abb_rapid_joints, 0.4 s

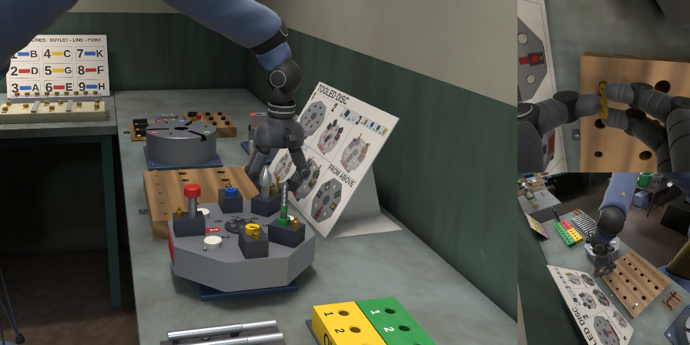R joints -22 128 3 103 -59 29 -38, 635 -662 876, -3 1 -100, -92 39 3, 0, tips 0 -13 159, 15 10 161, -15 8 160. Torso joints 497. Camera -166 -1609 1356, 59 74 -33, 79 -61 3
MoveAbsJ [-22.3,127.6,2.7,102.8,-59.4,29.3,-37.7], vmax, fine, tool0;
g_MoveTo 0.0;
Set_thumb [0.0,-13.3,159.2];
Set_index [15.2,9.6,161.2];
Set_middle [-15.2,8.1,160.2];
Set_torso [496.9];

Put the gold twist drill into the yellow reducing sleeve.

MoveAbsJ [-21.9,127.7,2.6,102.8,-59.6,29.6,-37.8], vmax, fine, tool0;
Set_thumb [0.0,-8.2,155.5];
Set_index [15.2,4.6,157.8];
Set_middle [-15.2,4.9,157.3];
